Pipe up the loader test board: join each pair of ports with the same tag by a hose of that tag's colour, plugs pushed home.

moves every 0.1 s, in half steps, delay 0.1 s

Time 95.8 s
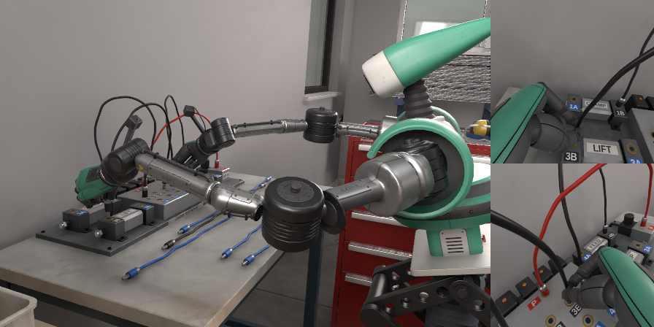C513 R447578559429571496493499600000t515540626i516556627m506545562r490543556l478542551e558545577 L423581493505571570600499493000t516464625i516447626m507456568r490458560l479460554e520562418

R500512500 L500512500
R502512499 L502512499
R503510501 L502510499
hold
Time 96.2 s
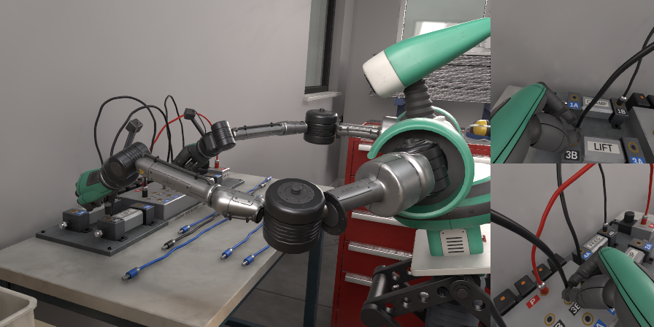C513 R448579559429570496493499600000t516540626i516556627m506545562r490543556l478542551e558546577 L423582492505571571600500493000t516464625i516447626m507456568r490458560l479460554e520562418

Lm500500501r499500501
Ll500500501
hold
Lm500500501
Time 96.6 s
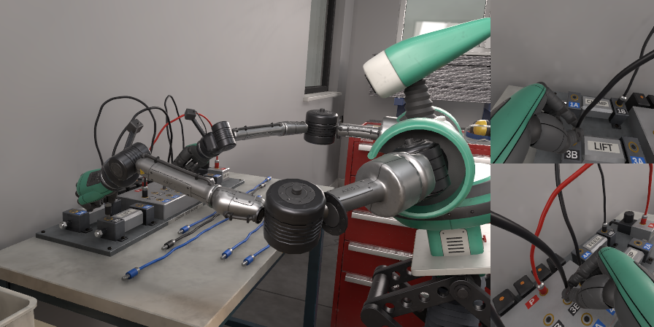C513 R448580559429570496493499600000t516540626i516556627m506545562r490543556l478542551e558546577 L423582492505570571600500493000t516464625i516447626m507456569r490458561l478460555e520562418

Lr500501501
R496506500 L498508501498500501500l501501501
R491506499499500492500 L498508501494500502500m500500501
R487508501497500484500 L500510500490500502500
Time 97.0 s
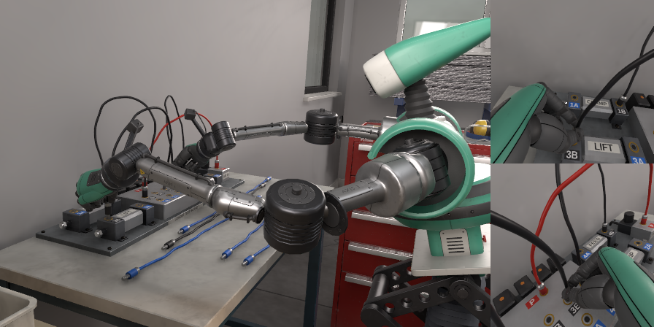C513 R447579559431573495493500600000t516540626i516556627m506545562r490543556l478542551e557546576 L423582492504572569600501493000t516464624i516447626m507456570r490459562l479461556e520562418

R487506501497500482500 L502510499488500503500
R487510501497500482500e491510465 L502514499488500503500
R491520499499500487500 L500524500492500501500
R496534500 L498536501
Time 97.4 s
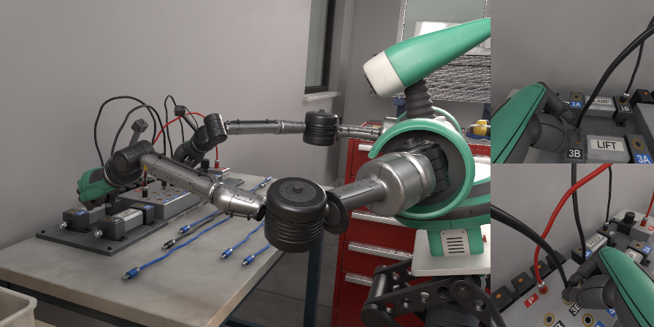C513 R446581559439579494493502600000t516540626i516556627m506545562r490543556l478542551e556547569 L423584492502576565600503493000t516464624i516447626m507456570r490459562l479461556e520562418

R496544500 L499546503
R498554501 L499558503
R496556500t501528488i505470486m500500501 L496562502
R491558499t501522492i504475490r500500501l500499501 L495564504
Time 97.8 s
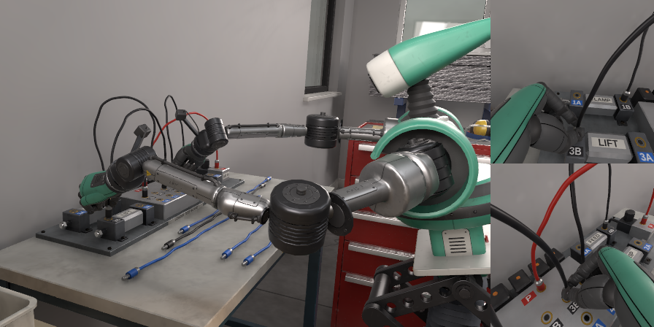C513 R447582560436577495493501600000t517541626i517556627m506545563r490543556l478542551e556549570 L424585492499574567600506494000t519464624i517446626m507456570r490459562l479461556e521563418

Rt500516495i502481493m500499503r500500502l501499502
Rt499512496i501484495m500499504r500499504l501498503 L493558505
R486514502499500498500m500499504r500499504l501499503 L485508504501500497500
hold
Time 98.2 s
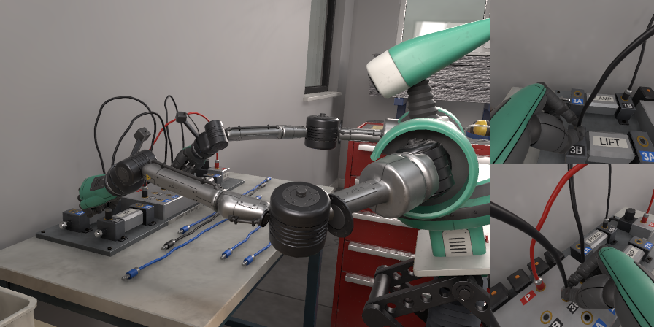C513 R446583560436577495493501600000t516540626i516556627m506544567r490542559l479540554e556549570 L423586492500574567600505494000t519465625i517447626m507456570r490459562l479461556e520564418

Rm500500503r500499502l500499502
L498510501498500501500
Rr500500502 L496510502
Rl501500501
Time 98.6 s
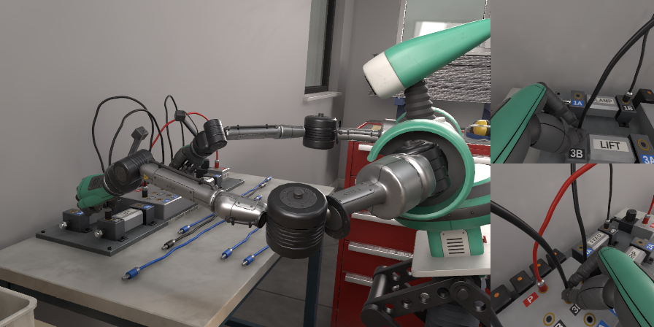C513 R445582560436577495493501600000t516540626i516556627m506544569r490541561l478539555e556549570 L422586492500574567600506494000t519467625i517449626m507456570r490459562l479461556e521564417

hold
R496514502t500514496i503483495
Rt500515495i503482494r500500499
Rt500513496i502485495
Ri502485495
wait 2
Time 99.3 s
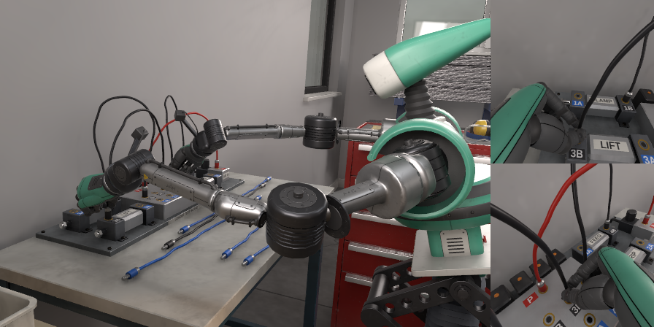C513 R445582560436577495493501600000t516539626i516555626m506544569r490541562l479540556e556549570 L422586492500574567600506494000t519467625i517449625m507456570r490459562l479461556e521564417

R496512502 L496508502
R496510502r500500501
L496506502
R496508500t500515496i503484495
Rt500516495i503483494r500500499
Rt500517494i503481493m500500499l500500499
Rt500518494i503479493
Rt501518494i504478492r500500499l500501499
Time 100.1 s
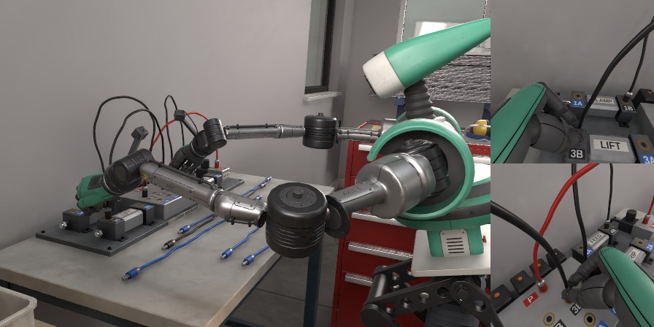C513 R445582560436577495493501600000t515540626i516556627m506544569r490541562l479540556e556549570 L422586492500574567600506494000t519467625i517449625m507456570r490459562l479461556e521564417

Rt501520493i504477491m500500499r500500499l500501499
Rt501522492i504477491m500500499r500500498 L496506502
Rt501523492i504475490m500500498l500500499
Rt501523491i504474489r499501499
Rt501524491i504473489r499501499l500500499 Lt497489497
Rt501518493i503479492m500500501r500500501l501500500 Lt497492498i501504499m500500501r500500501l500500501
Rt500502497i501495497m500500504r500500502l501499502 Lt496500498i499494500m500500503r500500502l500500502
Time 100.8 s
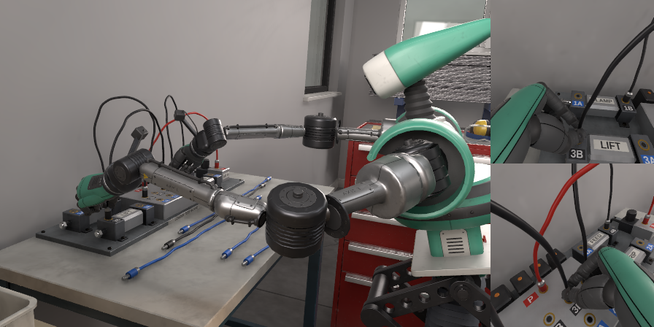C513 R445582560436577495493501600000t516540626i516556627m506544567r490541560l479540554e556549570 L422585492500574567600506494000t519467625i517449626m507456570r490460562l479461557e521564417

Rt499488499i499509499m500500506r500501504l501498503 Lt496506499i498485500m500500504
Rt499486499i499512499m500500506r500500504l500498503 Lt496507499i498483500r500500502l500500502
Rt499484499i499513498m500499503r500500502l500499503 Lt496507500i499485499r500500502
R500500500t500492499i500507499m500500502r500500502 Li500493499
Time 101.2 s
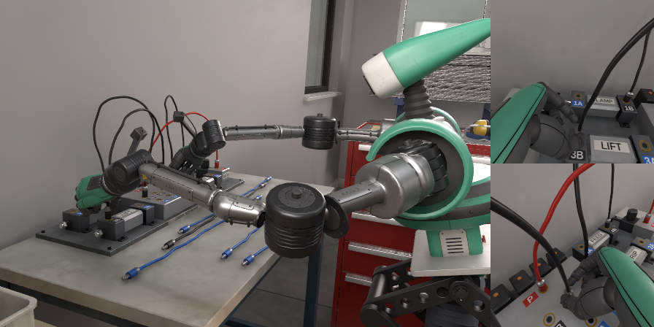C513 R445584560437577495493501600012t515527624i515566625m506544573r490542564l479538558e556549570 L422586492500574567600505494014t516475624i515434626m507456574r490460565l478461559e520564417

Rt500498500i500504500r500500502 Lt498502500l501500501
Rl500501501 Lt500499500r500500501
R505496502r500499501 L503496497
R512492502 L502492490
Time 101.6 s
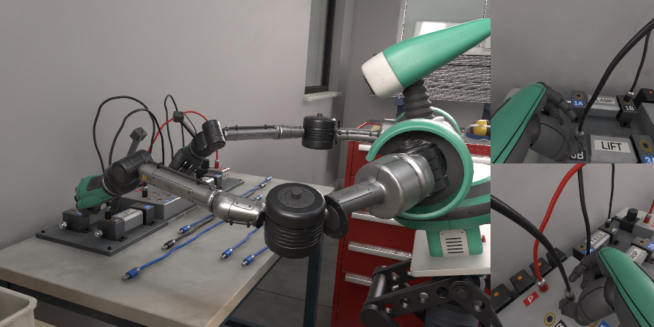C513 R445583560437577495493501600016t515525624i515569625m506544574r490541565l478539559e556549571 L422586492500574567600506494016t514475624i515432625m507456574r490460566l479461560e521564417

R526484500 L507484480
R540478498i499500500 L514476472
R558470493i499499500e518480553 L530472463
R572466486i500498500e522476556 L544470459
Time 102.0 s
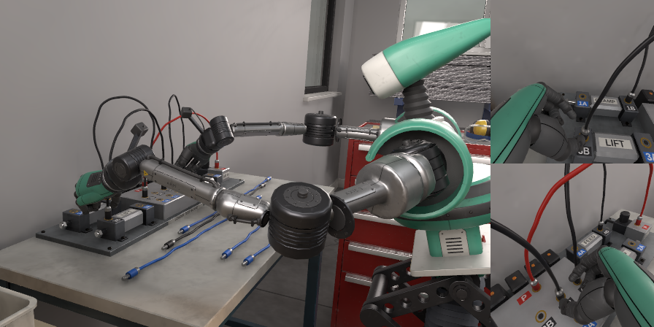C513 R455577559436577495493501600016t515525624i515569625m506544574r490541566l478539559e559546580 L426581485500574567600506494015t514475624i515432625m507456574r490460566l479461560e524561412

R582468484501498497500e524480555 L553468462497500499500
R584476488503496492500e524486551 L559474470494502501500
R576482504506494489500e524484546 L556482484487502501500
R567490519511490484500 L551488498481504502500
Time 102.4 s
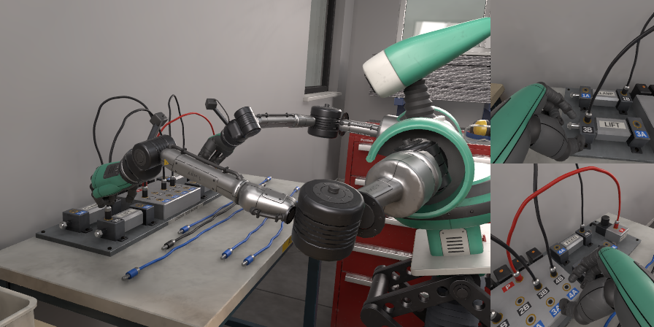C513 R472573558441580496490497599016t515525624i515568625m506544574r490541566l478539559e564542591 L438576479499579561600506493015t514475624i515432625m507456574r490460566l479461560e532557401

R558496534515486478500 L544492511477506503500
R550502546517486473500 L539498520474506505500
R548506551519484472500 L536502524469504505500
R548506551519482472500e534484540 L537502525467504505500
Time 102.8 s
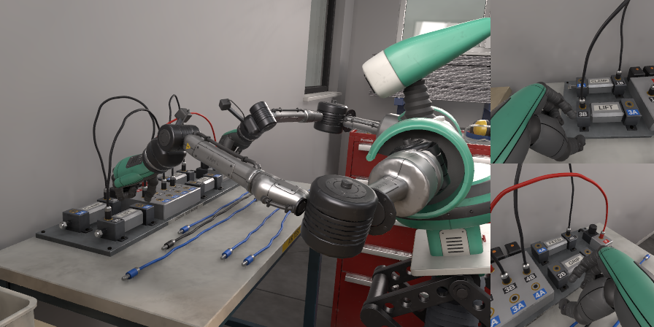C513 R484574568457590501477488597016t515525624i515568625m506544574r490541566l478539559e571540601 L446576482497590544599509488015t514475624i515432625m507456574r490460566l479461560e533555400

R548504551518484475500e536482537 L537502525470504506500
R548504551518484475500e537486536 L537500525470506506500
R548504551519484472500e536490533 L539502525469506505500
R546506552519484472500e538492532 L537502525469504505500
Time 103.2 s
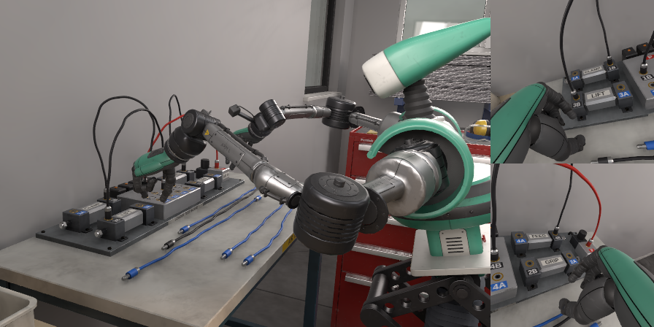C513 R494575578472596508464482592016t515525624i515568625m506544574r490541566l478539559e580537609 L454576486494597525598510483015t514475624i515432625m507456574r490460566l479461560e530555403

R546506550518484475500e539492531 L537502525470504506500
R547506549518484475500e538492527 L537502525470504506500
R543506545518486475500e534490523 L534502523472504506500
R536504539515488478500 L530502520476504504500
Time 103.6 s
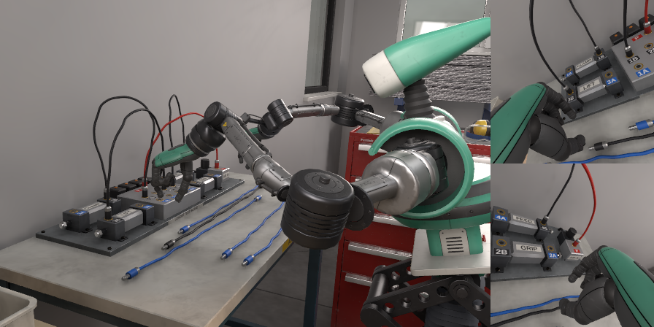C513 R505576589489598518450478584016t515525624i515568625m506544574r490541566l478539559e588535615 L461577490490599504597511478015t514475624i515432625m507456574r490460566l479461560e526555408

R527504528511490484500 L523502514481504502500
R519502518507494491500 L515502509487502501500
R508502509
R503500503 L503500501
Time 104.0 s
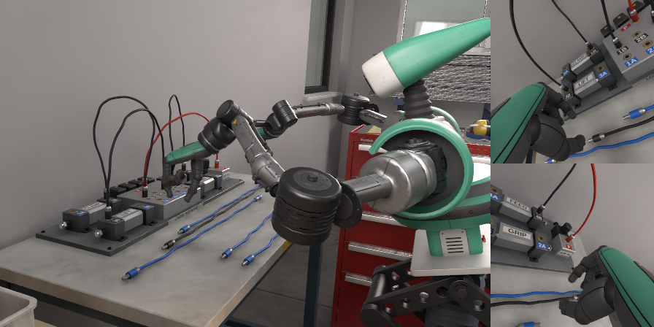C513 R509577594496597523444478580016t515525624i515568625m506544574r490541566l478539559e591535617 L465577492488599494596510476015t514475624i515432625m507456574r490460566l479461560e523555411

R500500500502500499500 L500500500500500500500
hold
R500498500500500500500
B504506500
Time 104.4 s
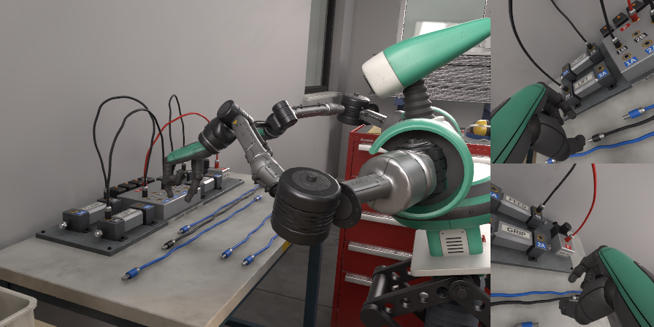C513 R509577594496597524444478580016t515525624i515568625m506544574r490541566l478539559e591535617 L465577492488599494596510476015t514475624i515432625m507456574r490460566l479461560e523555411

B512517499
L497502497 B518526499
R491504493 B518526499
B513518500
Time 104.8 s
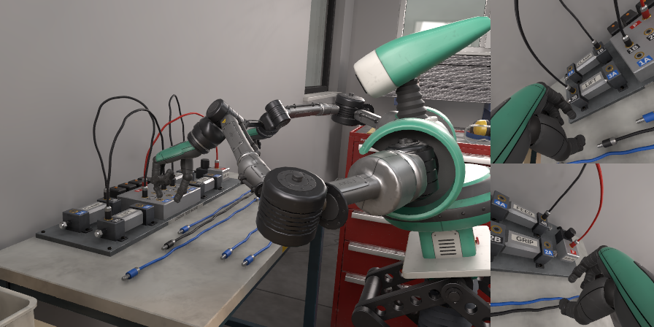C513 R498577587497597524444478580016t515525624i515568625m506544574r490541566l478539559e582535611 L453578485489599495596510476015t514475624i515432625m507456574r490460566l479461560e514555406

hold
hold
hold
hold
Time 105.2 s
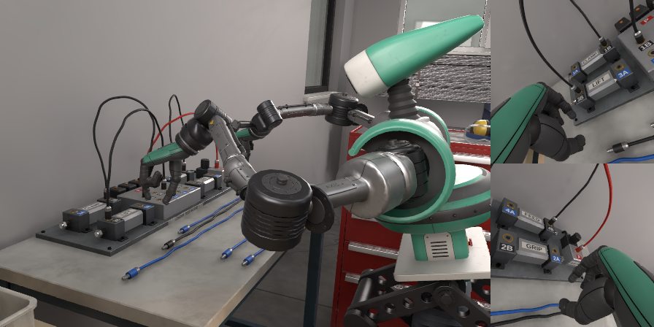C513 R499577588496597524444478580016t515525624i515568625m506544574r490541566l478539559e581535610 L454577487488599494596511475015t514475624i515432625m507456574r490460566l479461560e512555405

hold
hold
hold
hold
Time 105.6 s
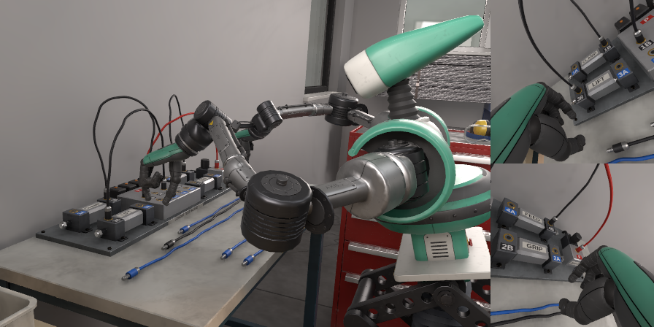C513 R498577587496597524444478580016t515525624i515568625m506544574r490541566l478539559e580535610 L453577486488599494596510475015t514475624i515432625m507456574r490460566l479461560e512555405

hold
hold
R503500507503498497500 L502500506496500502500
R508500518506496493500 L506500513492502501500
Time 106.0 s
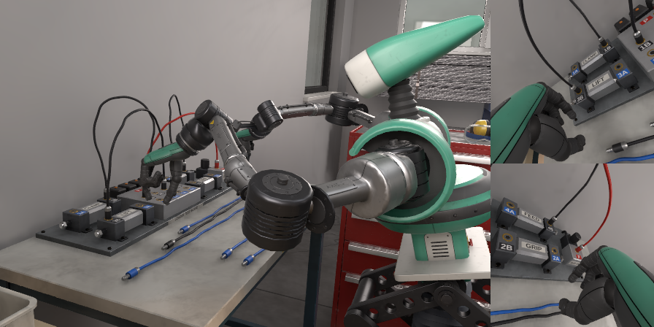C513 R499577588498597525443478579016t515525624i515568625m506544574r490541566l478539559e581535611 L454577487487599493596510475015t514475624i515432625m507456574r490460566l479461560e512555405

R514500533508492488500 L510498522486502502500
R518500547511488484500 L511500530480502504500
R524500560515486480500 L515502539474504505500
R527500567517484475500 L517502545470504506500
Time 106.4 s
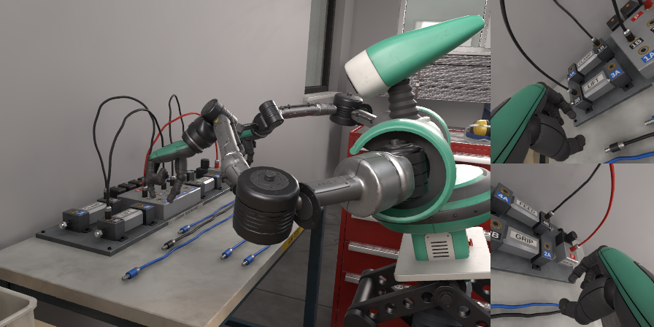C513 R504577600508594534433479571016t515525624i515568625m506544574r490541566l478539559e586535613 L456577493484596477595509471015t514475624i515432625m507456574r490460566l479461560e506556414

R528500569519484474500e539492516 L518502547468504507500
R528500569519484474500 L520502546468506507500
R530502570519484474500 L519504544470506506500
R530506570517482475500 L519506544470504506500
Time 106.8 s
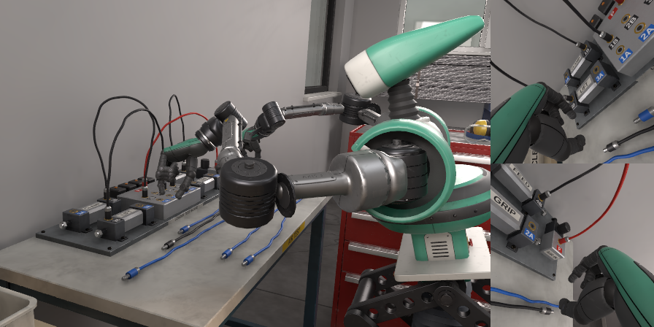C513 R510577613519586547423484561016t515525624i515568625m506544574r490541566l478539559e595534617 L460578501479589459594507466015t514475624i515432625m507456574r490460566l479461560e501555429

R531516572518484477500 L520516546469504505500e485488572
R532524573518484477500 L523526547470504506500
R535536576518484477500 L523536547472504506500
R536546574516484478500e544516511 L523546547474504505500e497504569
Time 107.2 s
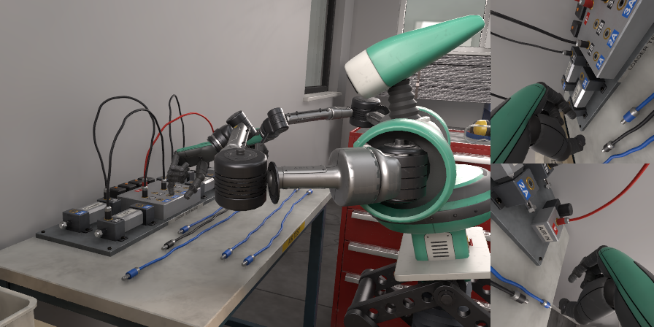C513 R517582630527575561414491550016t515525624i515568625m506544574r490541566l478539559e604538620 L464583510474576441593503463015t514475624i515432625m507456574r490460566l479461560e498554444

R532552564515486480500 L520554541476504506500e500502561
R526552554513490484500 L514554533480504504500e503504553
R517552539510492487500 L508550523486502502500e504510540
R506544524506494493500 L504544514490502502500
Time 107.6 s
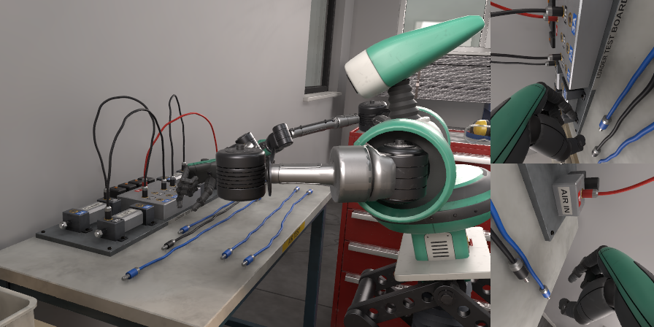C513 R523594643531564570409499541016t515525624i515568625m506544574r490541566l478539559e610541621 L468595518470564430592500460015t514475624i515432625m507456574r490460566l479461560e499555456

R500532511503496497500 L501534506
R499520503 L499522503498500501500
R499508498 L498510501
hold
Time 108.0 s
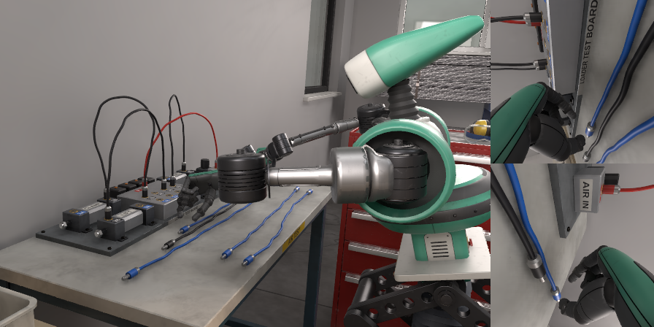C513 R523598644531563571408500540016t515525624i515568625m506544574r490541566l478539559e609543621 L467599518469563429592500460015t514475624i515432625m507456574r490460566l479461560e499557458

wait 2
R502506499502500499500t500505500i500495500 L504506498500502500500t501495500i500504500
R502512499 L506512498
R502514499t500505500i500495500 L504514498500502500500
R502512499t500505500i500496500 L503514501t500496500i500504500
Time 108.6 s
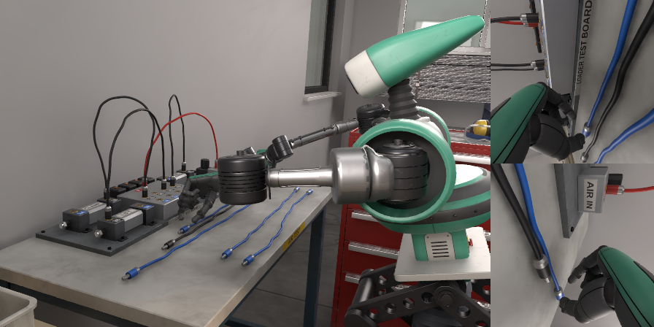C513 R523600644531563571408500540010t515529624i515564625m506544574r490541566l478539559e609543621 L468601518468563429591500459010t515470624i516435625m507456574r490460566l479461560e499558458

R502512499t501506498i501494498m500500499 L503512501t500497500i500504500
R500510500t500501500i500498500m500499500 L502510499t500499500i500502500
R500510500t501506498i501494498 L500510500t501493498i501506498m500500499r500500499l500500499
R500510500t501515495i502486495m500500497r500500498l501500498 L500510500t500499500i500501500m499500500r500501500l500501500
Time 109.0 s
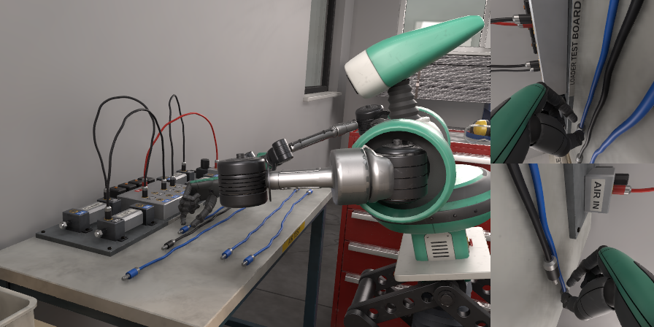C513 R523603644531563571408500540003t515534624i516560625m506543574r490541566l478539559e608544621 L468604518468563429591500459005t515468624i516439625m507456574r490460566l479461560e500560458

R502512499t500501500i500499500m500501500r500499500l501500500 L500512500t500492498i501507498m500500499r500500499l500500499
R502510499t500507498i501493498m500500499r500500499l500500499 L500512500t501484494i502515494m500500497r500500497l500500498
R502508499t502517493i503483493m500500497r500500497l500500498 Lt503475489i504524489l501500497
Rt503520492i504480491m500500497r500500497 Lt502483493i503517493m500500497r500500497l501499497
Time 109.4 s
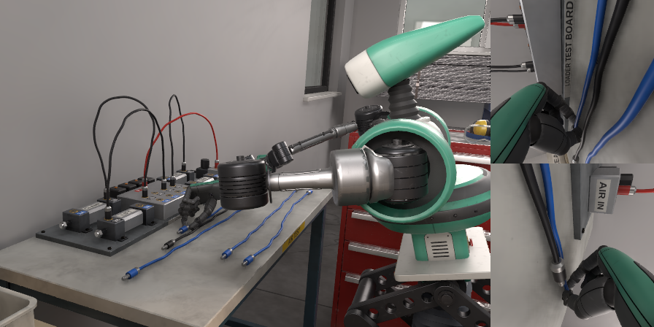C513 R523604644531562572408499540000t515538623i516556624m506543572r490541564l479539558e608544621 L468605518468563429591501459000t515461623i516444624m507456571r490460563l479461558e500561458

Rt502515494i503485494m500500497r500500497l501501497 Lt502490496i502511496m500500497r500500497
Rt501511496i502489496m500500497r500500497 Lt501495499i501506499m500500497l501499498
Rm500500497l501501498 Lt501498500i501503500m500500497r500499498l500499498
Rt502519492i503481491m500500497r500500497l500500498 Lm500500499l500500499
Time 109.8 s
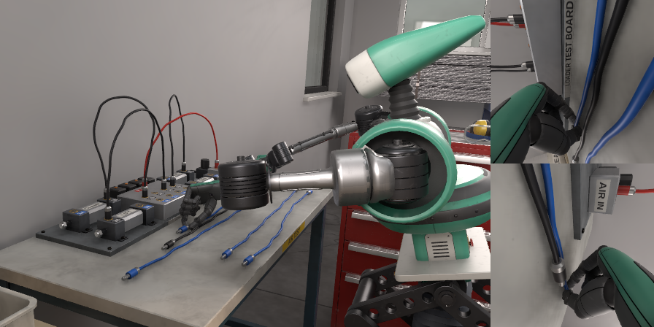C513 R523604644531562572408499540000t515538623i516556624m507544569r490541561l479540555e608545621 L468605518467563429591501459000t515462623i516444624m507456568r490460561l479460555e500561458

Rt503523490i505478489m500500497l500500498 Lt501496499i501504499m500500501r500499500
R500510500i503477489m500500497r500501497l500500498 Lt501495499r500500501l500501501
Rm500500497l500501498
Rt503523490m500501498 Lm500501501r500500501l500500501
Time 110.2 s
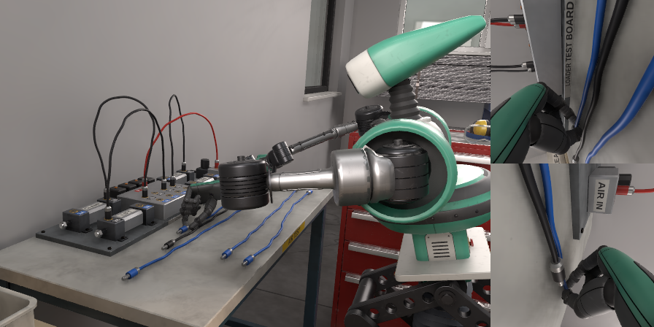C513 R523604644531562572408499540000t515538623i516555624m507544565r490541558l479540552e608545621 L468605519467563429591501459000t515462624i516444624m507456569r490459561l479460555e500561458

Rt503524490m500501498r499501499 Lr500500501
R501500502496502500500i504477488l500501499 L499498498503500497500
R501490502494502501500r500501499 L499486498505500496500l501500501
R501478502493502503500i504476488r500501499 L500476500507498495500
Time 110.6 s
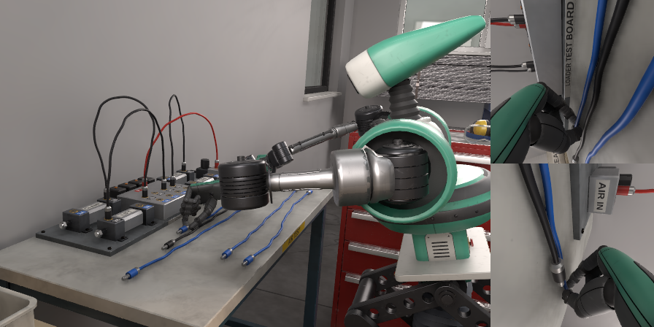C513 R523604644531564571409500541000t516539623i517556624m507545563r490542556l478542551e609544621 L468605518468564430591500459000t515462624i517444625m507457570r490459562l478460556e500560457

R502472499493502503500t502521491i503478490 L500472500506498498500i500505499
R502480499t501513495i502486495r500501499 L502480499504498498500r500500499l500500499
Rt500510497i501489497 Lm500499499
Ri500489496 Lt501494498i501505498
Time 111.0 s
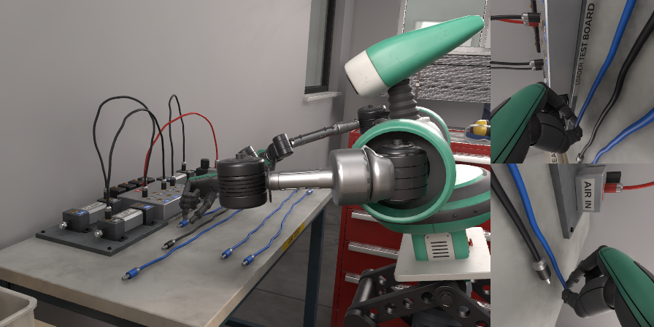C513 R523600644531567568409500542000t516538623i518555625m507545563r490543556l478542551e610544621 L469601519470567432592500460000t515463624i516444625m507457570r490459562l479460556e499559456

R500500500
Rt501512496i502489496 Lm500500499r500499499
hold
Ll500499499
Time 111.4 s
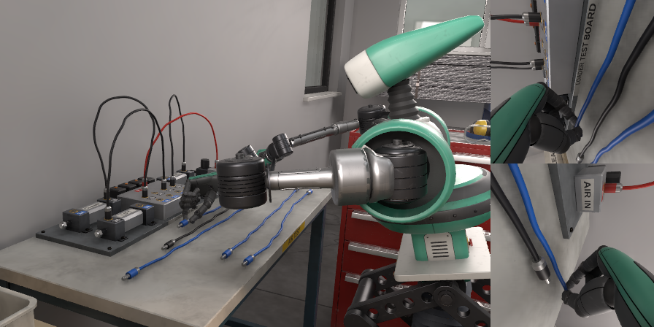C513 R523600644531567568409500542000t516538624i517555625m507545563r490543555l478542551e610544621 L468601519470567432592500460000t515462624i516444625m507456568r490458561l479460555e499559456

hold
hold
R500494500496504502500 L499494498504498500500
R500486500493506505500 L498486496508494499500
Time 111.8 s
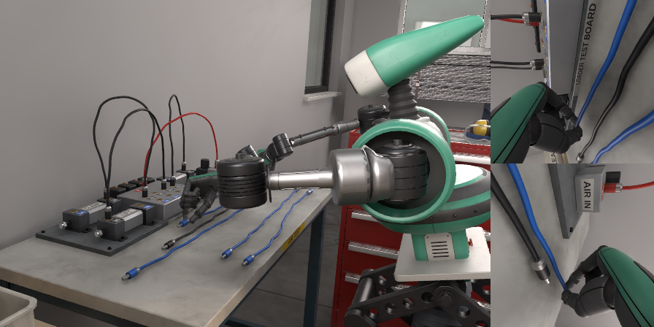C513 R523599644531567567410500543000t516537624i517554625m507545563r490543555l478542551e610543621 L468600519471568433592500460000t515462624i516444625m507456568r490458560l478459554e499559456

R501476497488510507500 L498474494514490496500e498488490
R500468496482514510500 L497466493519486494500e496484486
R498458494480516513500e504484498 L496456491523484492500e496476480
R499454494476518515500e506482499 L496452491527482493500e497470477
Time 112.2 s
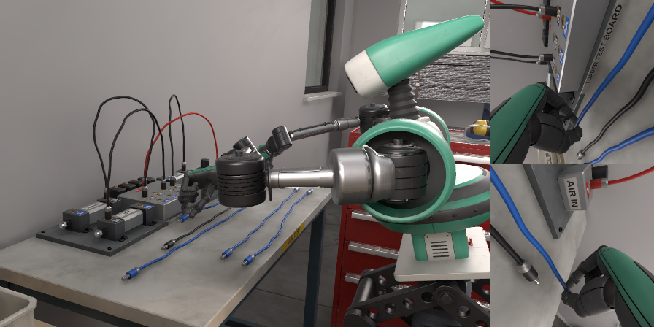C513 R523594643532576557413499550000t516537624i517554625m507545563r490543555l478542551e611541621 L468595518479576438595501468000t515462624i516444625m507456568r490458560l478459554e499556453

R498452494474520516500 L493450490530480494500e497464473
R498458494474520516500 L493456490530480494500e498466470
R493464494475518517500 L492462491532482493500e499470468
R491468495476516521500 L490464491533484495500e501474462
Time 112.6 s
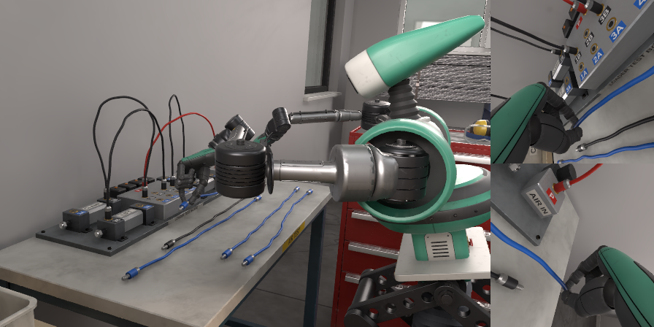C513 R522585640528588537421499562000t516537624i517554625m507545563r490543555l478542551e613539621 L467586516491589454598501482000t515462624i516444625m507456568r490458560l478459554e498548447

R489472496475514522500 L490470491533486496500e502488464
R489474496475514522500 L488474492533486496500e503500462
R487474495475514524500 L485476491533486496500
R484476494475512524500 L483476492533488496500
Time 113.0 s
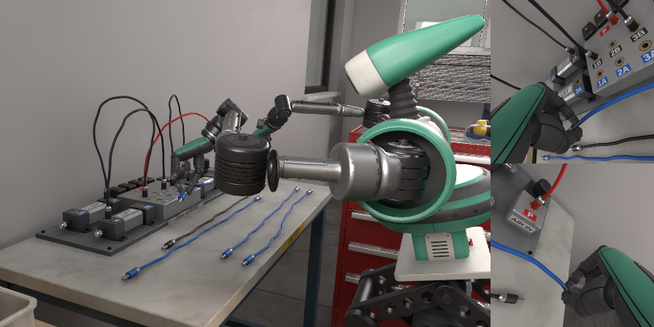C513 R519579638513598515429499571000t516537624i517554625m507545563r490543555l478542551e615539621 L464579515498598481600501495000t515462624i516444625m507456568r490458560l478459554e499547439

R481478491475512522500 L482478495534490498500
R475478487475510522500 L480476498534490498500
R470478487475508524500 L476478500536490497500t501493498i501506498
R465478485474508525500 L476478504536492497500t501492498i501507498m500500499r500500499
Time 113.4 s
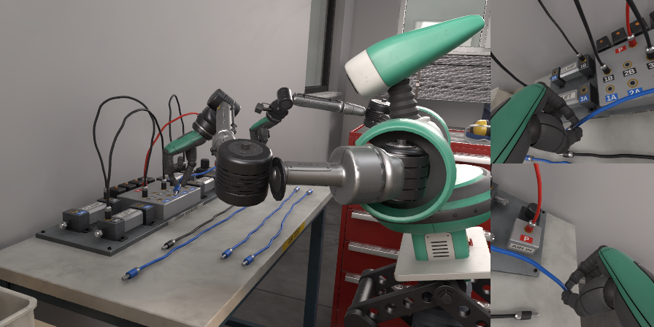C513 R514575636499600498434501575000t516537624i517554625m507545563r490543555l478542551e616539621 L460575516501600503600499501000t515462624i516444625m507456568r490458560l478459554e500550432

R458480479475508522500 L479482511532492497500t501491497i501508497m500500498r500500498l500500499
R451484471478506520500 L484484518529494496500t501490497i501509497m500500497l500500498
R440488463481506517500 L496490530525496498500t501489496i501511496r499499498l500499498
R430490454484504513500e451484493 L505492541522496499500t501488496i502511496m500500497r499499498l500499498
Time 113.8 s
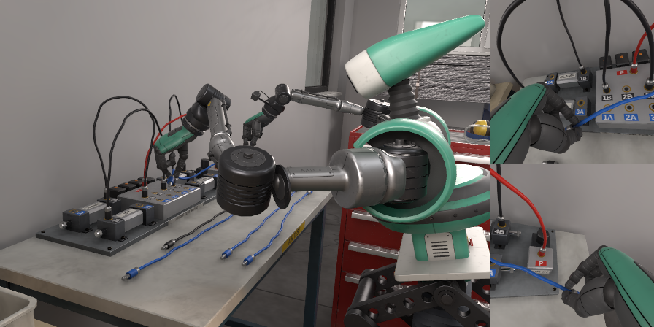C513 R503571630482597481438504578000t516538624i517555625m507545563r490543555l478542551e610539620 L456571520503596526600495506000t515462624i516444625m507456566r490458559l478459553e500552430

R422492446488504512500 L513494551517496499500m500499498
R419492444490504511500t501513495i502487495 L518496557514496498500r500499498
R417494440489504509500t500512496i501489496 L520498561514496498500m500499499
R415494441491502508500 L519498559514496498500l501500499
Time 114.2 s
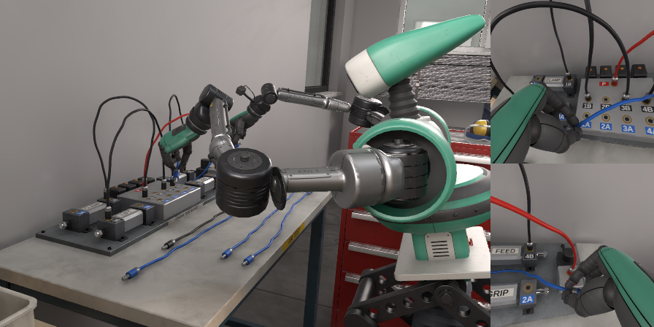C513 R483569617473592471440507580000t516538624i517554625m507545563r490543555l478542551e596536617 L460570533503592540599493509000t515462624i516444625m507455563r490457556l478458552e499554437

R415494439491502508500t500513496i501488495 L519498559513498499500
R415494439489504509500t501516494i502485493e428494466 L519498559513498499500
R415496441490504511500t502519493i503482492e431496462 L519500559514498498500
R417496444492502512500t502522491i504479490e430500459 L517502558515498500500
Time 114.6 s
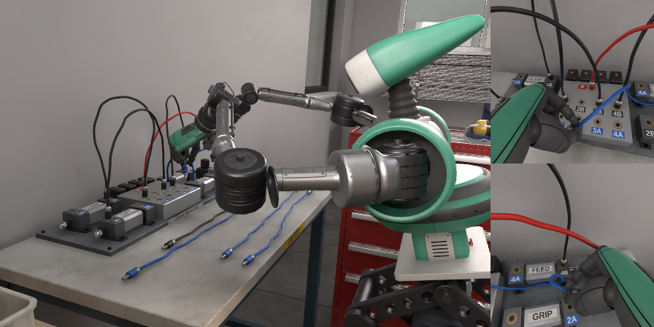C513 R464568603467588465441510580000t515539624i517555625m507545563r490543555l478542551e580535610 L464570547504587549599490510000t515462624i516444625m507455563r490457556l478458551e498556445

R420502452493502514500t502524489i504476488e439506459 L508504558515498504500
R426508460495502518500t501526488i501475487e447514464 L498512555514498507500
R434518474498502520500e459520472 L489520550516498511500
R445526484500502520500e469524479 L482526545514498513500t501487495i502512495
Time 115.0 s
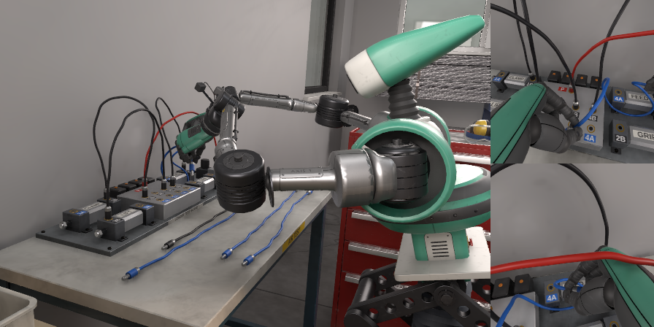C513 R449568595458582462441507580000t515540624i517554625m507545563r490543555l478542551e568538602 L464571558500582557599493510000t515462624i516444625m507455563r490457556l478458551e499558452

R457528492501500517500e480520485 L480526535512500512500
R470526496502500514500t504526488 L484526522509500511500t502484494i503515494
R485520500t503523490i504477489 L491520510t501486495i502513495
R496514500502500504500t502515495i502485494 L495514504t501488496i501511496
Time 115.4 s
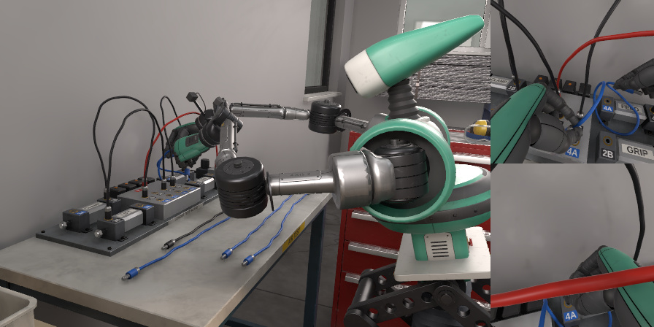C513 R440575594449578463441500581000t514540624i517554625m507545563r490543555l478542551e564541599 L460578565493577563599500510000t516462624i517444625m507455563r490457556l478458551e500562454

Rt502511496i502488495
hold
Rt502512496
hold
